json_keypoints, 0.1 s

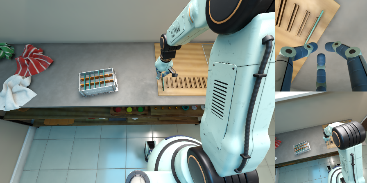R 443 65 104, -1 0 -100, 0 100 0, 17, tips 0 -17 147, 15 9 147, -14 8 147. Base. Camera 31 209 739, 43 -1 -90, -1 -100 0
{"arm": {"points": [443.6, 64.4, 223.8, 442.8, 46.3, 103.7, 443.0, 83.7, 103.9], "thumb": [0.0, -16.6, 146.7], "index": [14.6, 8.8, 146.7], "middle": [-14.3, 8.4, 146.5]}, "base": [0.0, 0.0, 0.000]}

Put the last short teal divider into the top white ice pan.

{"arm": {"points": [443.9, 40.9, 195.0, 442.8, 21.7, 75.1, 443.2, 59.0, 75.0], "thumb": [0.0, -16.8, 146.8], "index": [14.2, 8.8, 146.8], "middle": [-13.9, 8.3, 146.2]}, "base": [-0.1, 0.0, 0.000]}
